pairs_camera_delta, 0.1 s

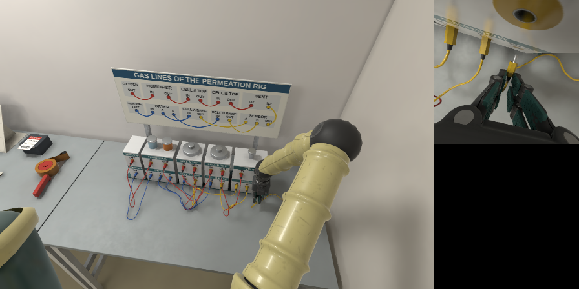R 205 271 1212, -3 70 71, 99 12 -8, 13. Camera 1945, 3 -73 -68

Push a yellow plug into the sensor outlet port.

position x=+3 y=-7 z=+7 rotation rx=-1.6 ry=-0.3 rz=-0.3 grip=-13
